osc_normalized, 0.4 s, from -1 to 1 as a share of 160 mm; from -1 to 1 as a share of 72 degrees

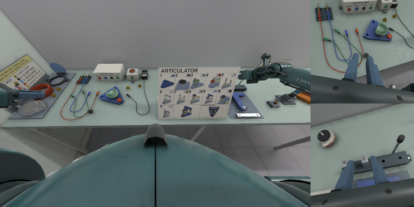R 629 -514 135, 71 2 -71, 2 -100 0, 34. L 392 475 232, 64 -29 -71, -42 -91 0, 17. Base. Head 0 52. Camera 105 0 542, 61 0 -79, 0 -100 0

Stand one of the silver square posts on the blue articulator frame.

[0.074, -0.006, -0.092, 0.000, 0.000, 0.000, 0.38, 0.000, 0.000, 0.000, 0.000, 0.000, 0.000, 0.69, 0.000, 0.000, 0.000, 0.000, 0.000]
